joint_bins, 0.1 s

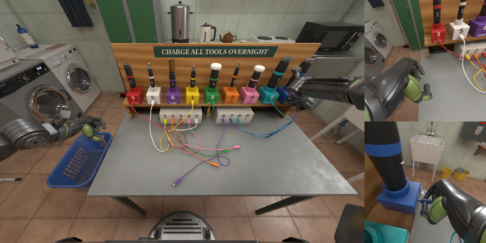R joints -66 138 24 58 79 -50 135, 628 -590 148, 49 -10 -87, -13 -99 5, 1, tips 16 34 107, 19 54 109, 6 45 63, -10 42 56, -22 41 51. L joints 74 94 -82 125 66 -39 67, 431 332 146, 16 -44 -88, -96 -28 -3, 17, tips 17 -24 106, 17 -69 108, 7 -43 74, -10 -40 66, -21 -40 59. Torso joints 387. Base. Head 0 46. Camera 101 0 557, 70 0 -72, 0 -100 0

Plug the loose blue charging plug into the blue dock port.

128 135 118 125 140 131 130 0 128 130 126 128 127 126 128 128 128 128 128 128 128 128 128 128 128 128 128 128 128 128 46 128 128 128 128 128 128 128 128 128 128 128 128 128 128 128 128 128 128 128 128 128
